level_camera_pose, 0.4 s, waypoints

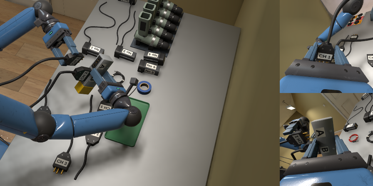R -66 1095 891, -55 0 84, 64 65 41, 56. L -176 998 882, 51 23 -83, -65 73 -20, 54. Camera 1273, 6 80 59, 100 -8 0
R483774473445500584564565541056 L456750470551523417435573480054

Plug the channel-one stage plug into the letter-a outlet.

R484773473445500584563565542046 L463747469555501416446576465044
